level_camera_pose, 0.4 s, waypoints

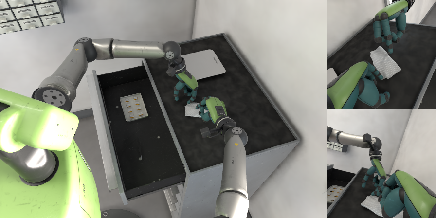R 140 820 597, -43 75 51, 0 -56 83, 0, tips 21 44 80, 18 48 125, 6 43 74, -10 40 66, -22 38 60. L 87 867 675, -22 95 -22, -96 -19 19, 24, tips 15 -20 124, 15 -74 126, 7 -44 74, -10 -41 65, -21 -39 59. Camera 1049, 0 81 58, 100 0 0
R535705399457575551500444583000t500500500i500500500m500500500r500500500l500500500 L522717419478595478404481519024t500500500i500500500m500500500r500500500l500500500

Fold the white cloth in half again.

R529714399t500501501i500501500 L521717418477595478404481519024i501500500
